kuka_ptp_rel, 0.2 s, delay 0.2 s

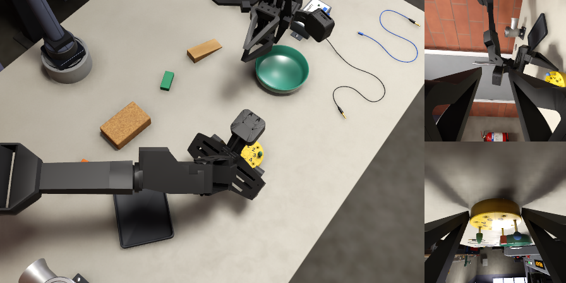R joints 50 61 37 32 58 -58, 427 103 21, -7 61 -79, -99 -11 0, 66. L joints 18 -2 147 120 71 -61, 328 206 182, 29 -96 0, 0 0 -100, 34. Camera 600 -196 807, -28 33 -90, 70 71 4

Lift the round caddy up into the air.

R: PTP_REL {A1 0.05, A2 0.07, A3 -0.16, A4 -0.08, A5 -0.15, A6 0.08}
